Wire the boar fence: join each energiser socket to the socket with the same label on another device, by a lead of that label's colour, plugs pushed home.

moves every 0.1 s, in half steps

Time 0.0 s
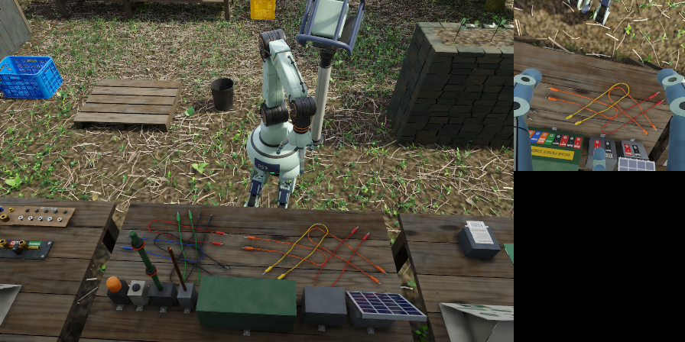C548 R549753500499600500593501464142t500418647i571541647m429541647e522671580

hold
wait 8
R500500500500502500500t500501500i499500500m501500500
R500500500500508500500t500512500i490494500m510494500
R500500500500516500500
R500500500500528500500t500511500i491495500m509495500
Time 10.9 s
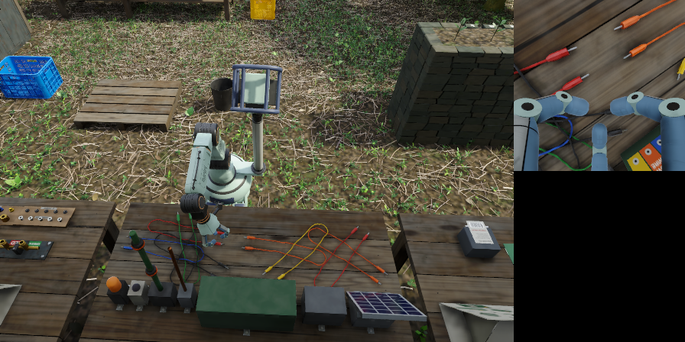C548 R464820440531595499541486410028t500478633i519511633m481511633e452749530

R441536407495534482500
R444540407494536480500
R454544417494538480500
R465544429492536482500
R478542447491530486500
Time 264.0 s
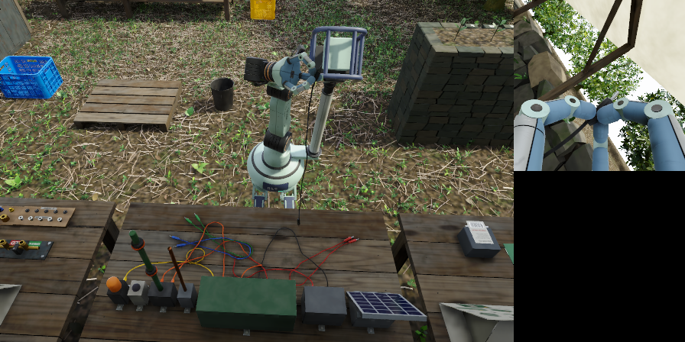C548 R551631454569468435429452448006t500487632i507503628m489508633e532706557

R595532506510472512500
R595534506510474512500
R592534503511478515500
R585534505511480515500
R574540506511482518500
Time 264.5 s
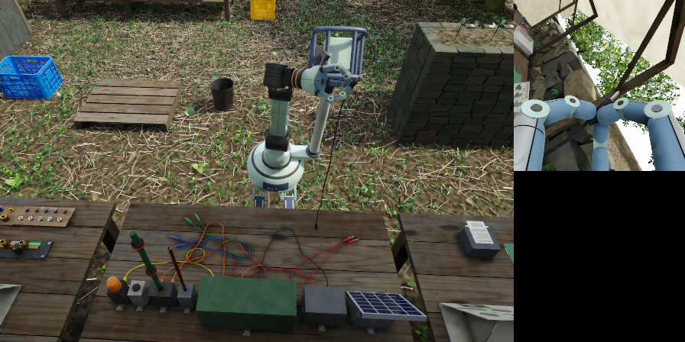C548 R577640457585482450449451430006t500487632i506503628m489508633e532707554

R547556508514482524500
R516576509517484532500
R475592509518488536500
R444598511519492539500
R428600510519496542500
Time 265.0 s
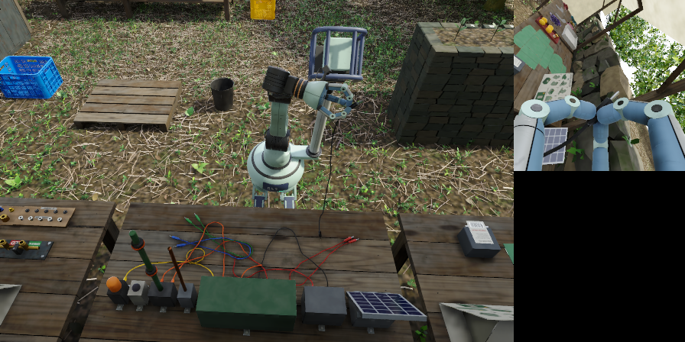C548 R577662460591514461473450418006t500487632i506503628m489508633e531708551

R425602507519498542500
R425604504519498539500
R427604503517500538500
R426602500516500536500
R428602499515500533500
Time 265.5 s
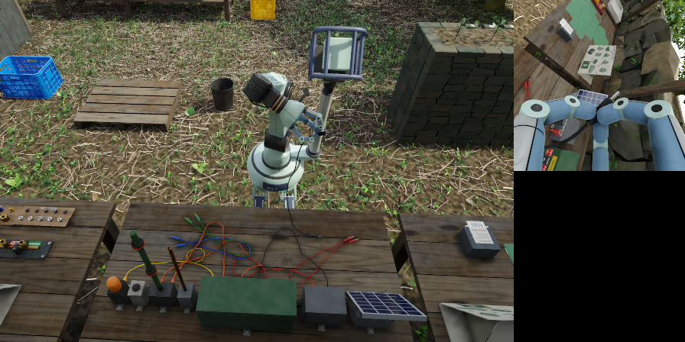C548 R557691461580550467490456411006t500487632i506503628m489508633e529708551

R428604493517500532500t499508494i499499501
R429604491515502531500
R430604487512504528500
R432604486509506525500
R433606481508512518500
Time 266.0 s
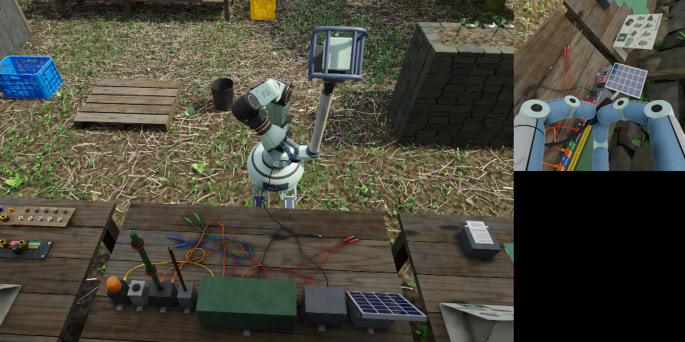C548 R537720458564572472498465406007t500487632i507503628m489508633e528708550

R437608477508520512500
R444608470505530507500
R450608462502540504500m509492492
R463602458500550503500
R476594456500556503500
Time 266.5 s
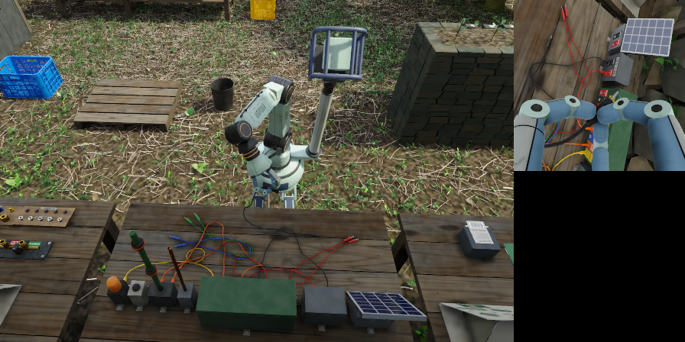C548 R523750448549576458472468410007t500487632i507503628m489508633e530707553

R488584457500556503500
R497578456500556500500
R504572455500558500500
R510568454500556500500
R517562458497552500500
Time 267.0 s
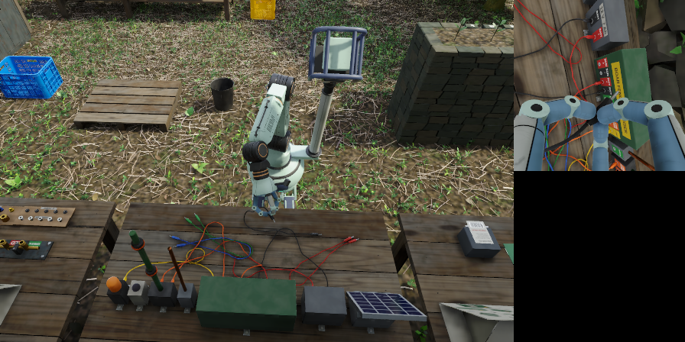C548 R522772436521577440431469435007t500487632i507503628m489508633e532707556

R517556461497548500500
R516544468499538499500
R515534475499528499500
R512526481500522500500t499507495i500500502m507493494
R508518486500516500500t500506496i501501503m506494495
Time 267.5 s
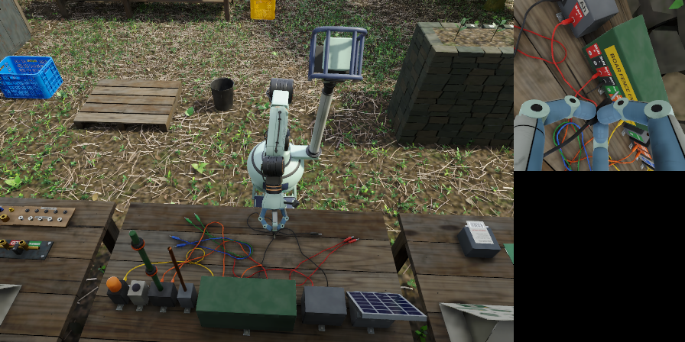C548 R525784428501577436414468460007t500487632i507503628m489508633e531708551

R507512490499510499500
R503508494499506499500i501500502
R501504499
hold
hold
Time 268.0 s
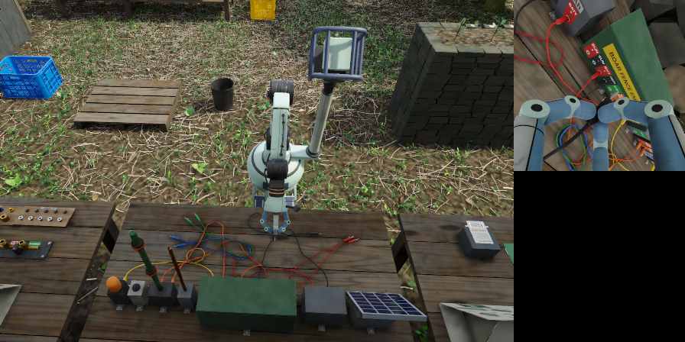C548 R526786427498577436412468465007t500487632i507503629m489508633e532708549

hold
R500504500
R500514500e500514497
R499528499501500501500e500530497
R500542500e500540497
R501550499e501542496
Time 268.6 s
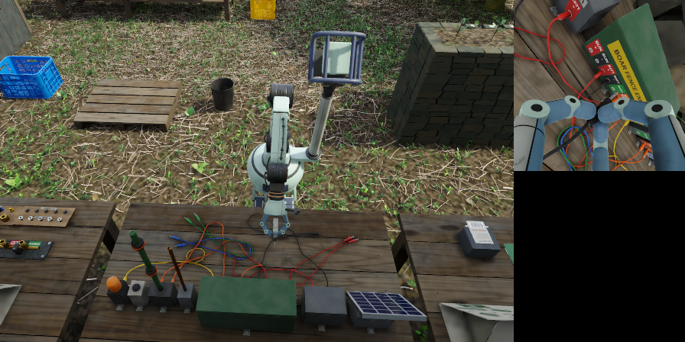C548 R526792427497577436412468465007t500487632i507503629m489508633e532714548

R501552499e501544496
R500548497e500544497
R500542500e500544500
R500540500e501544501
R500542500i499500500m506495495e500544500
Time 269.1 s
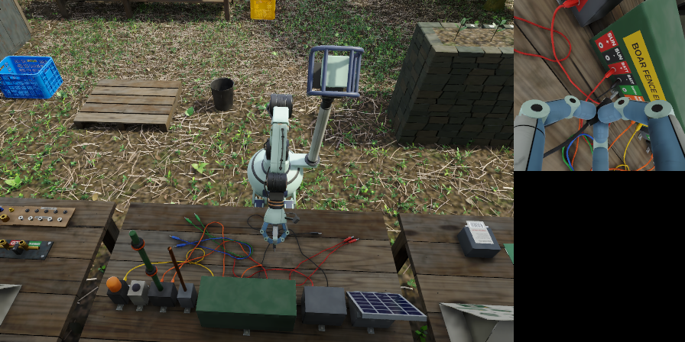C548 R526805426497577436412468465007t500487632i507503629m489508633e532726548

R500538500e501542501
R500540500e501542501
R500538500e501542501
R501538501e500540503
R500530503e500536506
